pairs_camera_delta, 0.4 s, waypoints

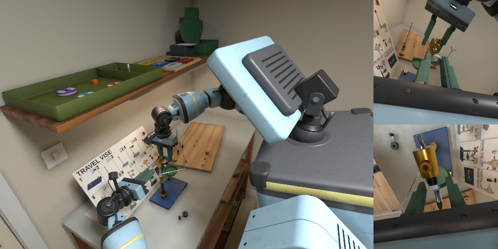R -95 150 908, 3 88 47, -88 -20 43, 37. L -152 192 807, 50 -44 75, 83 -2 -56, 19. Base. Camera 782, -4 -88 -48

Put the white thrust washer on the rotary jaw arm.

R: position x=+0 y=+0 z=+0 grip=-37 | L: position x=+0 y=+0 z=+0 grip=-18 | base forward=+0 left=+0 turn_left=+0.0
